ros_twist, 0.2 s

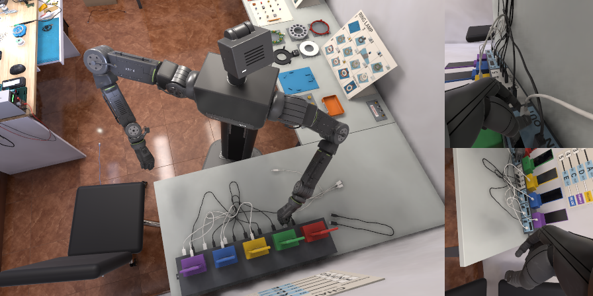R 335 -342 966, 39 -18 -90, 42 91 1, 15, tips 13 20 105, 13 59 105, 6 37 62, -8 34 55, -18 33 50. L 375 361 823, 62 37 -69, -48 88 3, 3, tips 17 -29 104, 13 -52 105, 6 -38 53, -9 -36 47, -18 -35 43. Base. Camera 585 119 2103, -36 -12 -93, -30 95 -1

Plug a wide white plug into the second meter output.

right_twist: {linear: {x: 0.000, y: 0.000, z: 0.000}, angular: {x: 0.00, y: 0.00, z: 0.00}}
right_gripper: {position: 0.015}
right_thumb: {thumb_x: 0.000, thumb_y: 0.000, thumb_z: 0.000}
right_index: {index_x: 0.000, index_y: 0.000, index_z: 0.000}
right_middle: {middle_x: 0.000, middle_y: 0.000, middle_z: 0.000}
right_ring: {ring_x: 0.000, ring_y: 0.000, ring_z: 0.000}
right_little: {little_x: 0.000, little_y: 0.000, little_z: 0.000}
left_twist: {linear: {x: -0.012, y: -0.009, z: 0.004}, angular: {x: 0.00, y: 0.00, z: 0.00}}
left_gripper: {position: 0.000}
left_thumb: {thumb_x: 0.000, thumb_y: 0.000, thumb_z: 0.000}
left_index: {index_x: 0.000, index_y: 0.000, index_z: 0.000}
left_middle: {middle_x: 0.000, middle_y: 0.000, middle_z: 0.000}
left_ring: {ring_x: 0.000, ring_y: 0.000, ring_z: 0.000}
left_little: {little_x: 0.000, little_y: 0.000, little_z: 0.000}
cmd_vel: {linear: {x: 0.000, y: 0.000}, angular: {z: 0.00}}
